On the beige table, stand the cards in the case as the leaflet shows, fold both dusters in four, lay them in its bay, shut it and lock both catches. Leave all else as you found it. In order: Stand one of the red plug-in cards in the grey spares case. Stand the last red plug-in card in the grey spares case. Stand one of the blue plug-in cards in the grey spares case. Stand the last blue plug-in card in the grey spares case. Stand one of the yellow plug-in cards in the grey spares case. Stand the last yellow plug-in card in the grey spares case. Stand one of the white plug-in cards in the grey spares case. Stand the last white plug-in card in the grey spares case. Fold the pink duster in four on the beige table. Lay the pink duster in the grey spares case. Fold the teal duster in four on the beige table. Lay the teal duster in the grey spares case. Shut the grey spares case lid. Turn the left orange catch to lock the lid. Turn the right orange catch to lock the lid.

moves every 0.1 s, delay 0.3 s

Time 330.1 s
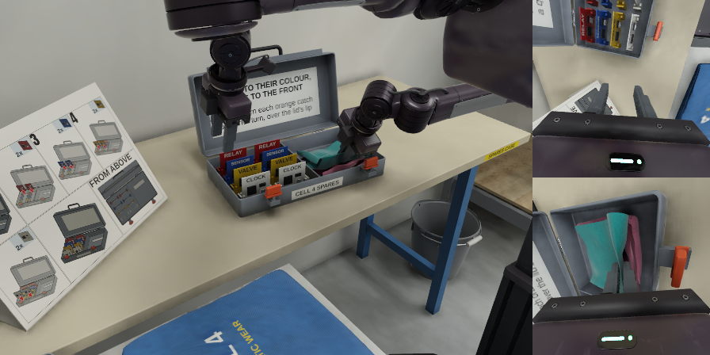C532 R549646510478588543540548422006e648592497 L480610462487597522550526417041e489521376

R501499500500500500516
hold
hold
hold
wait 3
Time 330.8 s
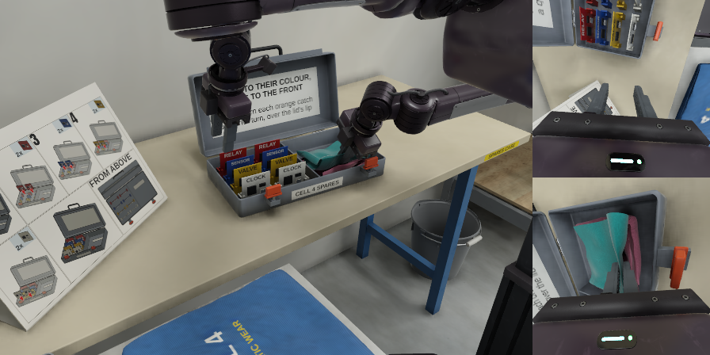C532 R549647510478588543540548422008e648592497 L480610462487597522550526417041e489521376

hold
R502498499
R503495497
R503492496501500500503
R503490495
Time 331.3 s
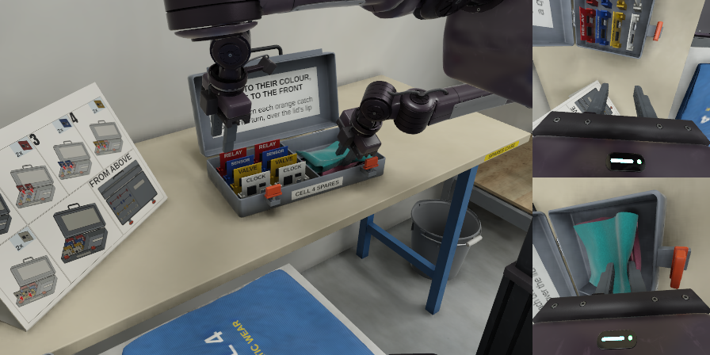C532 R549646510478588543540548422022e648592497 L480610462487597522550526417041e489521376

R504488494
R504488494
R504488494
R504488494
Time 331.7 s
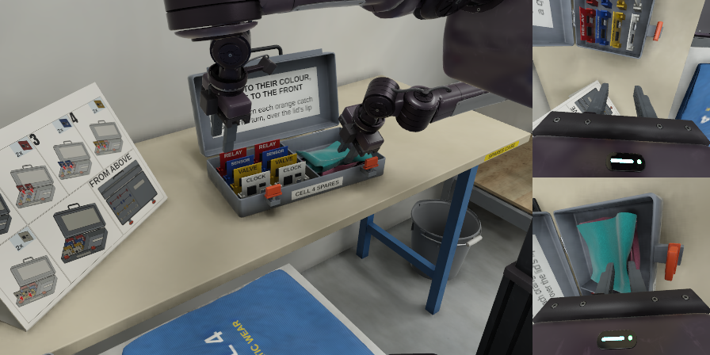C532 R550642508478587544540549422025e648590500 L480610462487597522550526417041e489521376

R505489494500500500503
R506489494
R509489493
R512487491
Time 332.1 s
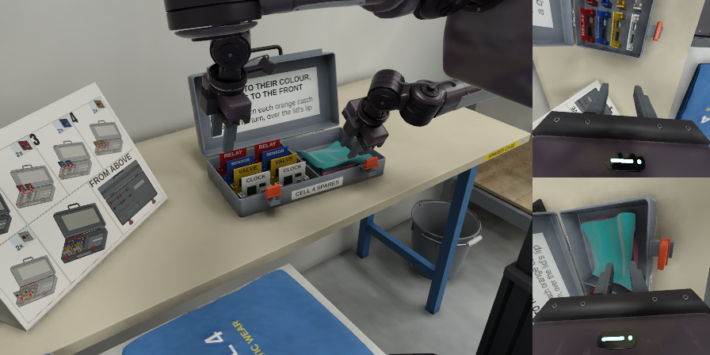C532 R551637505478587544540549422028e647588504 L480610462487597522550526417041e489521376

R516486490499500500503
R519486489
R521487488e507490514
R521488488
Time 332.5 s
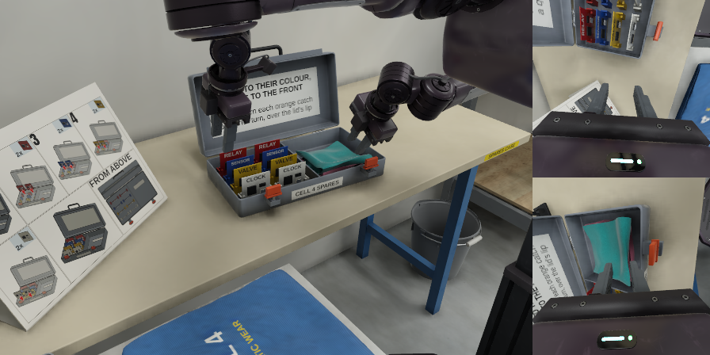C532 R556632501478588543540548422031e648585510 L480610462487597522550526417041e489521376

R521488489499500499504
R522489490
R523491492499501499500
R524494495498501499500
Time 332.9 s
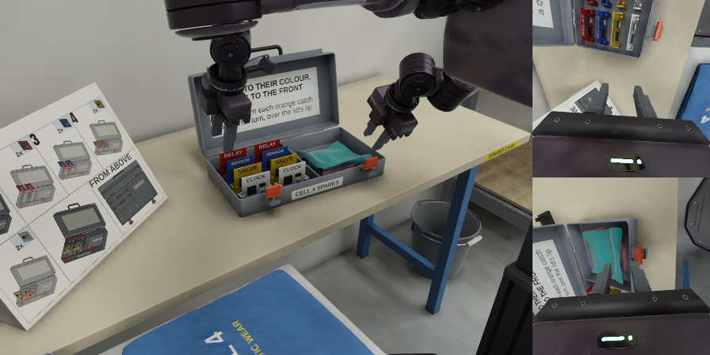C532 R565627496478588542540548422035e651579517 L480610462487597522550526417041e489521376

R526496497497500499500
R527498499497500498500
R527499501496500498500
R527499501496500498500
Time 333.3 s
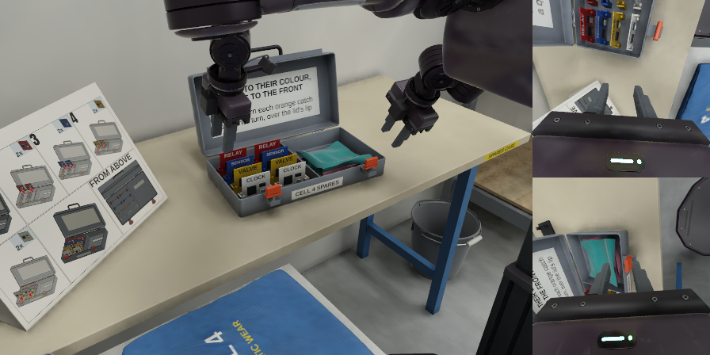C532 R575624494479590540540545420035e657575522 L480610462487597522550526417041e489521376

R525500501497500498500
R519500501498500499500
R512500500
hold
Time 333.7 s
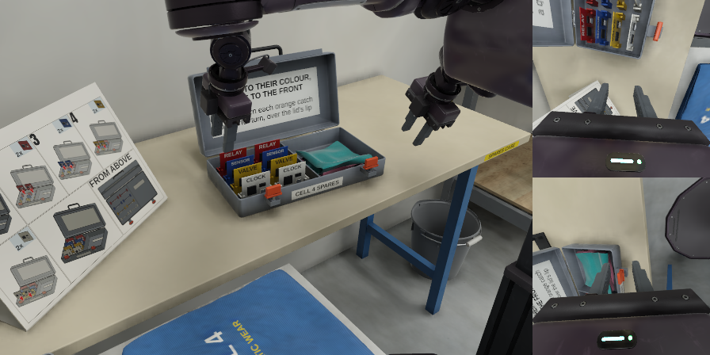C532 R586624495482592534542539418035e669574521 L480610462487597522550526417041e489521376

hold
hold
hold
L504493507
